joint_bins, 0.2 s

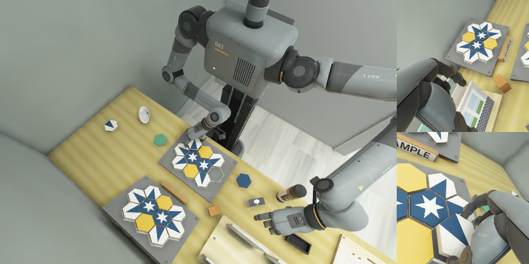R joints 13 23 -81 114 -19 -112 115, 324 -27 955, 3 -3 -100, 80 -60 4, 40, tips 17 9 119, 27 86 120, 6 45 64, -14 43 57. L joints 50 117 -67 120 135 -34 -44, 466 400 1168, 3 -5 -100, -77 64 -5, 53, tips 17 0 124, 28 -94 125, 6 -44 75, -13 -40 67. Torso joints 849. Base. Camera 649 210 1845, -39 -26 -89, -60 80 3

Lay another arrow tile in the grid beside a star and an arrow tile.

127 126 122 119 116 128 134 65 128 128 128 128 128 128 128 128 128 128 128 128 128 128 128 128 128 128 128 139 128 128 128 128 128 128 128 128 128 128 128 128 128 128 128 128
